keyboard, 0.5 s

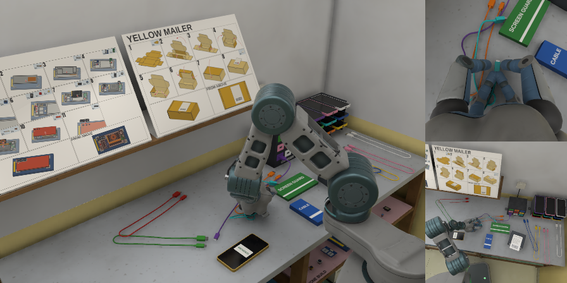R 142 831 1115, 25 72 65, 48 49 -72, 16, tips 0 -27 157, 26 0 157, 0 9 157, -8 0 157. Base. Camera 854, -1 47 88, 100 1 0

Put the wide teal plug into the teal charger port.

> z21 thumb 0 1 0 index -1 0 0 middle 0 28 5 ring -28 0 4
